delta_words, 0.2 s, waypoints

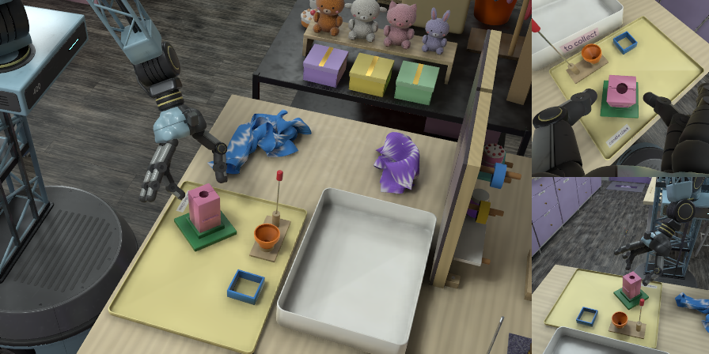R -125 1118 1168, 35 74 -57, -85 0 -52, 80, tips 0 -53 176, 30 123 158, 0 51 178, -30 123 158. Base. Camera 2029, 1 69 73, 100 -2 0

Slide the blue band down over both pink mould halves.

R right 21 up 13 near 19 tipaway 2 ccw 4 tipleft 2 open 5t500497500i500501499m500503500r500500500 B500500500
